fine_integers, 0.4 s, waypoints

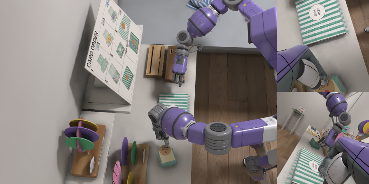R 521 -109 93, 7 44 -89, 15 88 45, 0, tips 21 44 80, 17 48 124, 6 44 74, -10 40 66. L 563 195 58, -23 60 -77, -28 71 64, 0, tips 15 -41 124, 16 -54 125, 6 -44 71, -10 -40 63. Base. Camera 475 878 1596, 14 -52 -84, -99 -11 -9
52134,-10904,9341,2481,30109,7172,0,2146,4413,8018,1724,4770,12417,583,4379,7439,-1015,4028,6629,56271,19465,5836,5215,-27928,-10178,0,1521,-4071,12412,1639,-5386,12542,630,-4361,7086,-950,-4027,6308,0,0,0

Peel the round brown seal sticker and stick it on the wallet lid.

52140,-10887,9329,2481,30111,7170,0,2151,4421,8013,1685,4775,12414,584,4379,7431,-1013,4028,6620,56171,19667,5838,5212,-27931,-10169,0,1622,-5080,12057,1834,-4326,12187,632,-4369,6591,-950,-4079,5917,1,-3,0
